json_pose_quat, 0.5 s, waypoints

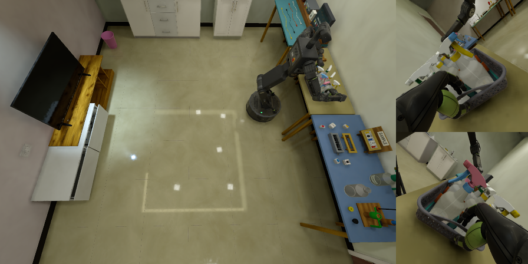R 483 -214 849, 2 33 -94, -15 94 32, 27, tips 15 26 124, 23 68 125, 6 67 125, -10 40 66, -21 39 59. L 427 140 850, 11 -31 -94, -13 94 -33, 27, tips 15 -26 124, 23 -68 125, 6 -68 125, -10 -40 66, -21 -39 60. Base. Camera -1014 -1508 2482, -1 38 -93, 100 7 2
{"right": {"position": [0.483, -0.214, 0.849], "rotation": [0.021, -0.072, 0.983, 0.165], "gripper": 0.027, "thumb": [0.015, 0.026, 0.124], "index": [0.023, 0.068, 0.125], "middle": [0.006, 0.067, 0.125], "ring": [-0.010, 0.040, 0.066], "little": [-0.021, 0.039, 0.059]}, "left": {"position": [0.427, 0.140, 0.850], "rotation": [0.044, -0.075, 0.983, -0.163], "gripper": 0.027, "thumb": [0.015, -0.026, 0.124], "index": [0.023, -0.068, 0.125], "middle": [0.006, -0.068, 0.125], "ring": [-0.010, -0.040, 0.066], "little": [-0.021, -0.039, 0.060]}, "base": [0.000, 0.000, 0.000]}

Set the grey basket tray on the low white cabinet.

{"right": {"position": [0.483, -0.213, 0.847], "rotation": [0.022, -0.072, 0.983, 0.165], "gripper": 0.022, "thumb": [0.015, 0.030, 0.124], "index": [0.023, 0.063, 0.125], "middle": [0.006, 0.063, 0.125]}, "left": {"position": [0.427, 0.139, 0.847], "gripper": 0.021, "thumb": [0.015, -0.031, 0.124], "index": [0.023, -0.064, 0.125], "middle": [0.006, -0.063, 0.125], "ring": [-0.010, -0.041, 0.066], "little": [-0.021, -0.039, 0.059]}}
